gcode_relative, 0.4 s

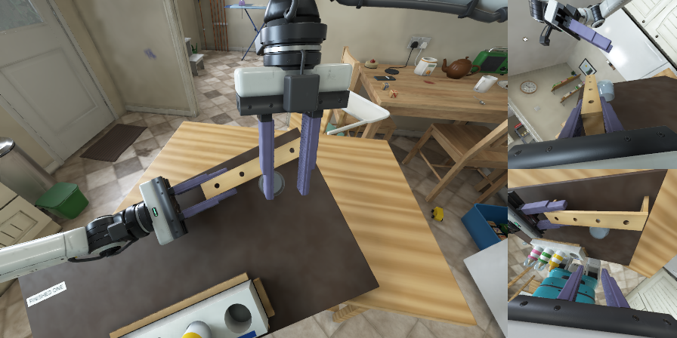R 343 -49 1129, -30 -4 -95, 16 -99 -1, 43. L 433 60 1033, 40 -90 16, -74 -42 -52, 36. Base. Head 0 46. Camera 150 0 1366, 70 0 -72, 0 -100 0

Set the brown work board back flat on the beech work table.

T1 G91 G1 X16.9 Y-6.1 Z-0.1 A2.5 B-7.6 C-12.6 S45.1
T2 G91 G1 X0.0 Y0.0 Z0.0 A0.0 B0.0 C0.0 S0.0
